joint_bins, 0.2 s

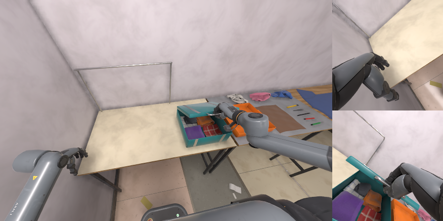R joints -40 91 4 125 -14 -24 100, 502 -370 293, 41 1 -91, 91 1 41, 0, tips 17 42 122, 24 52 123, 6 49 124, -13 50 121. L joints -18 36 4 122 32 -76 11, 418 393 150, -20 0 -98, -98 -1 20, 80, tips 17 2 123, 28 -94 125, 6 -95 124, -17 -94 121. Torso joints 798. Base. Head -10 45. Camera 131 -15 756, 70 -12 -71, -17 -98 0

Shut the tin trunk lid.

132 118 113 127 119 128 124 0 128 128 128 128 128 128 128 128 128 128 128 128 128 128 127 127 127 129 128 211 128 128 128 128 128 128 128 128 128 128 128 128 129 128 128 128 128 128
